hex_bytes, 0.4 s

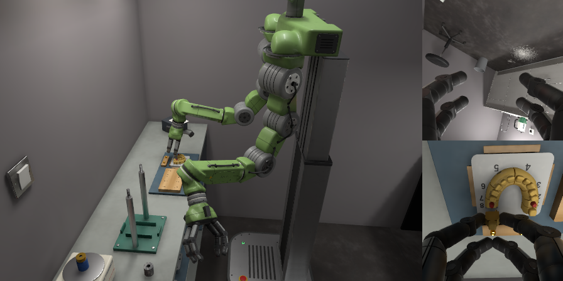R -191 862 1459, -21 98 2, -8 0 -100, 14, tips 18 -15 147, 18 15 146, -18 6 147, -18 -7 146. L 2 755 680, 23 65 -73, 83 26 50, 66, tips 18 41 147, 18 -41 147, -18 -41 147, -18 41 147. Base. Camera 1711, 1 48 88, 100 -1 0

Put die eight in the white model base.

8047F8837800800800FFF80080080080080080080080080080080080080080080080080080079A800800800800800800800800800800800800800800800
